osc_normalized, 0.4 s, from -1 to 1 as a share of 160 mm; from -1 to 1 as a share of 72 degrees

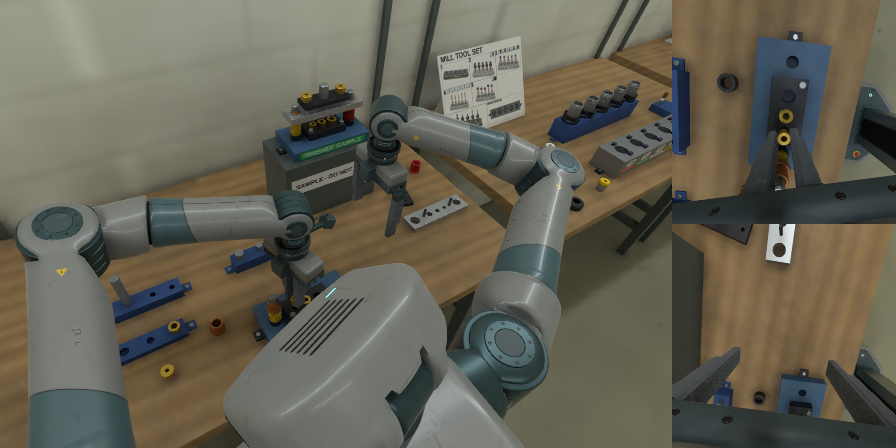R 519 -377 179, 0 0 -100, -100 0 0, 128. L 451 -129 91, 0 0 -100, -97 -26 0, 18. Base. Camera -12 88 862, 57 -39 -72, -52 -85 5

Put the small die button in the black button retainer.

[0.000, 0.000, 0.000, 0.000, 0.000, 0.000, -1.00, -0.006, -0.005, -0.075, 0.000, 0.000, 0.000, 1.00, 0.000, 0.000, 0.000]
